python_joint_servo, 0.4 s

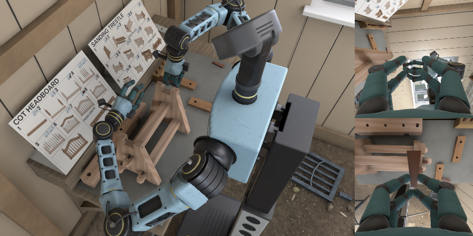R joints 92 59 -80 135 -86 97 -14, 353 -171 333, 8 -1 -100, 0 -100 1, 11, tips 19 -13 130, 19 14 130, -19 5 130, -19 -6 130. L joints 42 40 -54 105 135 -41 99, 444 -47 374, -1 -100 0, -9 0 100, 30, tips 19 23 131, 19 -22 131, -19 -23 131, -19 23 131. Torso joints 813. Base. Camera -14 578 1201, 26 -55 -80, -91 -42 0
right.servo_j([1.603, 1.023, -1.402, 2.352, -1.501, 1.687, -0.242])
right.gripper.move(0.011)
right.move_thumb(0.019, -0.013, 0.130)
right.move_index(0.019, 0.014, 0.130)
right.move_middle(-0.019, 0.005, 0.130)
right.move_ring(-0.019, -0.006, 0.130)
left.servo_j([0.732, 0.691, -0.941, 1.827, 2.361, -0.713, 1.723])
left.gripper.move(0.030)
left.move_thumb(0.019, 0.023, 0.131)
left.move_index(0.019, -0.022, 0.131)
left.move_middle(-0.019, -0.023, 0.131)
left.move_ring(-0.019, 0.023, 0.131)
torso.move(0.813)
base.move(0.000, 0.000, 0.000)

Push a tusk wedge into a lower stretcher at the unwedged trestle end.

right.servo_j([1.713, 0.693, -1.377, 2.157, -1.415, 1.737, -0.091])
right.gripper.move(0.000)
right.move_thumb(0.019, -0.007, 0.128)
right.move_index(0.019, 0.002, 0.126)
right.move_middle(-0.019, -0.005, 0.125)
right.move_ring(-0.019, 0.005, 0.125)
left.servo_j([0.732, 0.692, -0.943, 1.830, 2.359, -0.710, 1.724])
left.move_index(0.019, -0.023, 0.131)
